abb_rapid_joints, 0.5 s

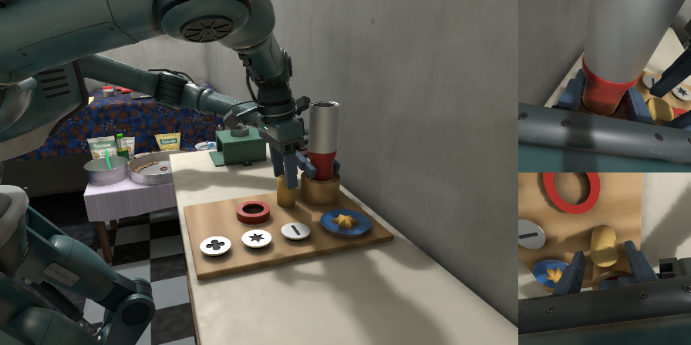R joints 106 27 -119 94 -84 65 -118, 506 -116 76, 13 1 -99, -3 100 0, 54. L joints 66 11 -81 53 -31 38 -89, 587 -119 81, 13 -96 -25, -99 -14 0, 47. Torso joints 344. Base. Camera 265 -712 352, 28 88 -39, 95 -31 -3
T_ROB_R: MoveAbsJ [105.8,27.0,-118.6,94.2,-83.5,64.6,-117.9], vmax, fine, tool0;
T_ROB_R: g_MoveTo 53.5;
T_ROB_L: MoveAbsJ [66.1,10.6,-81.5,53.4,-31.3,38.4,-88.8], vmax, fine, tool0;
T_ROB_L: g_MoveTo 47.1;
Set_torso [344.4];
Set_base [0.0,0.0,0.0];

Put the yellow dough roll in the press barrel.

T_ROB_R: MoveAbsJ [105.8,26.9,-118.5,94.0,-83.5,64.7,-118.0], vmax, fine, tool0;
T_ROB_R: g_MoveTo 31.5;
T_ROB_L: MoveAbsJ [66.1,10.6,-81.6,53.3,-31.4,38.4,-88.6], vmax, fine, tool0;
T_ROB_L: g_MoveTo 39.0;
